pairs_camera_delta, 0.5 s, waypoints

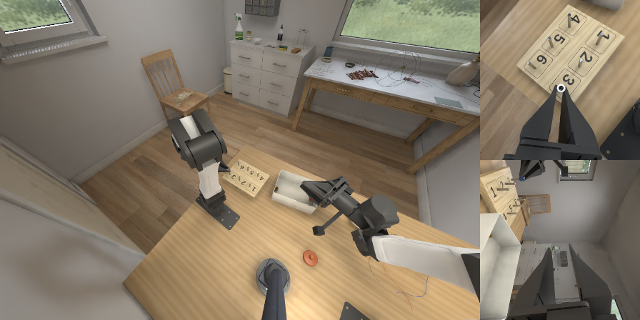R 217 87 543, -63 -62 46, -12 -51 -85, 28. L -57 43 725, 62 41 66, -11 89 -45, 11. Camera 642, 0 -65 -76

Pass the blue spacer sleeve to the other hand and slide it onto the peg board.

R: position x=-1 y=-1 z=+0 rotation rx=-0.5 ry=+0.2 rz=+0.0 | L: position x=+1 y=+0 z=+2 rotation rx=-0.1 ry=+0.0 rz=+0.2 grip=-10
